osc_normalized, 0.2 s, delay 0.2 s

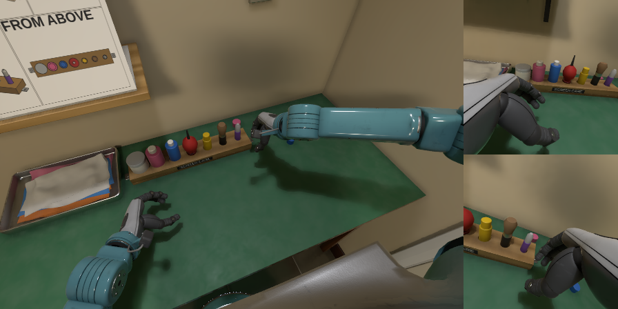R 510 -243 869, 11 25 -96, 96 -29 3, 37, tips 15 20 124, 21 73 125, 4 72 125. L 408 49 834, 24 -70 -67, -95 -32 0, 52, tips 15 -14 124, 21 -81 126, 4 -80 125. Base. Head -20 53. Camera 134 -26 1365, 57 -21 -80, -34 -94 0

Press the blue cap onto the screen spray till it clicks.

[0.021, -0.185, -0.059, 0.035, -0.013, -0.047, 0.22, 0.000, 0.000, 0.000, 0.000, 0.000, 0.000, 0.000, 0.000, 0.000, 0.000, 0.000, 0.000, 0.000, 0.000, 0.000, -0.08, 0.000, 0.000, 0.000, 0.000, 0.000, 0.000, 0.000, 0.000, 0.000, 0.000, 0.000, 0.000, 0.000, 0.000]
